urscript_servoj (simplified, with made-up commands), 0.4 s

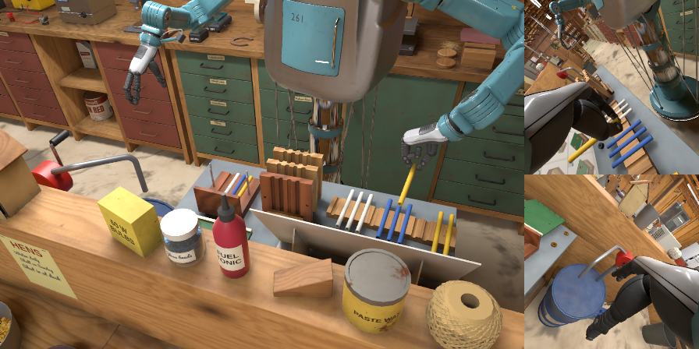R joints 11 51 -5 117 42 -78 24, 441 -367 259, 0 0 -100, 100 0 0, 96, tips 15 -12 123, 21 106 124, 4 106 125. L joints -36 66 19 109 102 -68 -80, 253 392 171, 0 0 -100, -19 98 0, 1, tips 15 -35 124, 16 -56 125, 6 -45 62. Torso joints 504. Base. Camera 1099 591 835, -59 -49 -64, -59 80 -6
right: servoj([0.1955, 0.8981, -0.0821, 2.0466, 0.7339, -1.3695, 0.4238])
right: rq_move(0)
right: set_thumb([0.015, -0.012, 0.123])
right: set_index([0.021, 0.106, 0.124])
right: set_middle([0.004, 0.106, 0.125])
left: servoj([-0.6317, 1.1453, 0.3338, 1.9100, 1.7730, -1.1842, -1.4000])
left: rq_move(253)
left: set_thumb([0.015, -0.035, 0.124])
left: set_index([0.016, -0.056, 0.125])
left: set_middle([0.006, -0.045, 0.062])
set_torso([0.504])
set_base([0.000, 0.000, 0.0000])

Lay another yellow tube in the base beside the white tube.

right: servoj([0.1945, 0.8985, -0.0811, 2.0475, 0.7343, -1.3692, 0.4240])
left: servoj([-0.2260, 1.2147, -0.0931, 2.1190, 1.6280, -1.0681, -0.9944])
left: rq_move(255)
left: set_thumb([0.016, -0.046, 0.121])
left: set_index([0.018, -0.045, 0.122])
